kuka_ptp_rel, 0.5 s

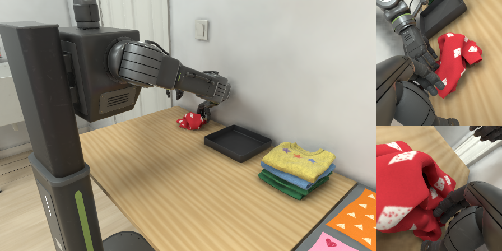R joints 67 4 -88 39 111 -47 -69, 606 42 781, 8 3 -100, 8 100 4, 34, tips 13 16 104, 18 63 105, 3 63 105, -11 63 102, -23 65 92. L joints 66 46 -74 73 108 -65 -66, 566 220 867, 0 0 -100, -15 99 0, 42, tips 13 -12 104, 18 -67 105, 3 -67 105, -11 -67 102, -23 -69 92. Torso joints 710. Base. Camera -323 -758 1311, 65 64 -42, 70 -72 -1

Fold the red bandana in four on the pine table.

R: PTP_REL {A1 -0.54, A2 -1.31, A3 0.72, A4 -2.60, A5 0.25, A6 -0.41, A7 -1.71}
R: GRIP(31.9)
R: SET_thumb({thumb_x 0.1, thumb_y 1.7, thumb_z 0.0})
R: SET_index({index_x -0.1, index_y -2.3, index_z -0.1})
R: SET_middle({middle_x 0.0, middle_y -2.5, middle_z -0.5})
R: SET_ring({ring_x -0.1, ring_y -2.3, ring_z -0.3})
R: SET_little({little_x -0.1, little_y -1.8, little_z 0.0})
L: PTP_REL {A1 0.01, A2 -0.08, A3 0.00, A4 -0.15, A5 0.02, A6 -0.04, A7 -0.06}
L: GRIP(42.8)
